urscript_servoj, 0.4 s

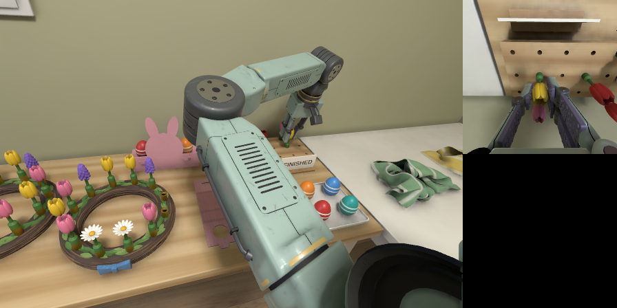R joints 16 105 88 85 90 88 113, 566 -522 77, 22 -14 -97, 56 83 0, 24. Torso joints 553. Camera 311 132 455, 49 -66 -58, -77 -64 8
servoj([0.2758, 1.8288, 1.5315, 1.4844, 1.5624, 1.5326, 1.9652])
rq_move(204)
set_torso([0.553])

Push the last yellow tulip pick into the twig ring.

servoj([0.2779, 1.8433, 1.5189, 1.4733, 1.5495, 1.5470, 1.9734])
rq_move(212)
